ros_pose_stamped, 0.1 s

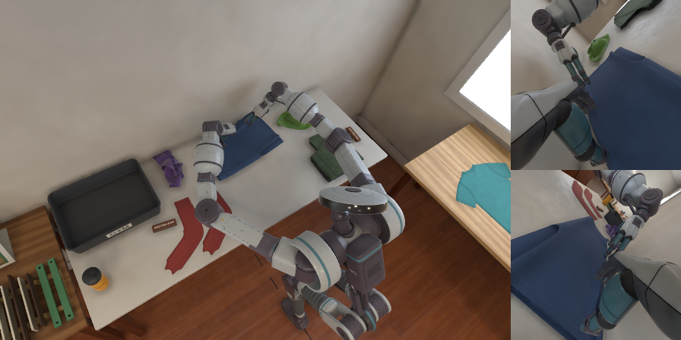R 997 -158 66, 30 8 -95, -18 98 3, 90, tips 21 3 154, 30 113 155, 6 113 155. L 961 79 66, 26 2 -97, -19 98 -2, 90, tips 21 -3 153, 30 -113 154, 6 -113 154. Base. Camera -38 685 1546, 41 -36 -84, -56 -83 8
right_pose: {position: {x: 0.9967, y: -0.1576, z: 0.0665}, orientation: {x: -0.087, y: 0.983, z: 0.028, w: 0.156}}
right_gripper: {position: 0.0895}
right_thumb: {thumb_x: 0.0215, thumb_y: 0.0029, thumb_z: 0.1539}
right_index: {index_x: 0.0300, index_y: 0.1129, index_z: 0.1551}
right_middle: {middle_x: 0.0057, middle_y: 0.1127, middle_z: 0.1547}
left_pose: {position: {x: 0.9612, y: 0.0786, z: 0.0663}, orientation: {x: -0.095, y: 0.987, z: 0.000, w: 0.132}}
left_gripper: {position: 0.0899}
left_thumb: {thumb_x: 0.0215, thumb_y: -0.0028, thumb_z: 0.1530}
left_index: {index_x: 0.0300, index_y: -0.1130, index_z: 0.1543}
left_middle: {middle_x: 0.0057, middle_y: -0.1132, middle_z: 0.1543}
base: {forward: 0.0000, left: 0.0000, turn_left: 0.000}

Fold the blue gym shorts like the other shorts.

right_pose: {position: {x: 0.9633, y: -0.1565, z: 0.0672}, orientation: {x: -0.082, y: 0.988, z: 0.027, w: 0.126}}
right_gripper: {position: 0.0899}
right_thumb: {thumb_x: 0.0216, thumb_y: 0.0027, thumb_z: 0.1539}
right_index: {index_x: 0.0299, index_y: 0.1131, index_z: 0.1551}
right_middle: {middle_x: 0.0058, middle_y: 0.1130, middle_z: 0.1547}
left_pose: {position: {x: 0.9239, y: 0.0712, z: 0.0670}, orientation: {x: -0.082, y: 0.991, z: -0.002, w: 0.106}}
left_gripper: {position: 0.0898}
left_thumb: {thumb_x: 0.0214, thumb_y: -0.0034, thumb_z: 0.1530}
left_index: {index_x: 0.0300, index_y: -0.1131, index_z: 0.1543}
left_middle: {middle_x: 0.0057, middle_y: -0.1134, middle_z: 0.1544}
